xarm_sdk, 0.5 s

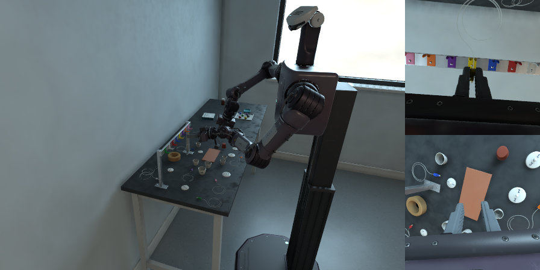R 418 -347 158, 32 -11 -94, -94 -18 -30, 29. L 574 -155 222, 95 -17 -26, 17 98 0, 8. Base. Camera 291 1145 885, 14 -88 -44, -99 -16 1
right.set_servo_cartesian([417.8, -346.8, 158.4, -162.4, -9.0, -82.2])
right.set_gripper_position(220)
left.set_servo_cartesian([573.8, -154.7, 222.5, 179.3, 74.7, 169.4])
left.set_gripper_position(65)
base.move(0.0, 0.0, 0.0)

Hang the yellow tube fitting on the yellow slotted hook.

right.set_servo_cartesian([418.3, -347.2, 158.1, -162.4, -9.0, -82.2])
left.set_servo_cartesian([609.9, -161.7, 217.7, 179.3, 74.6, 169.5])
left.set_gripper_position(0)
base.move(-0.1, 0.2, 0.0)
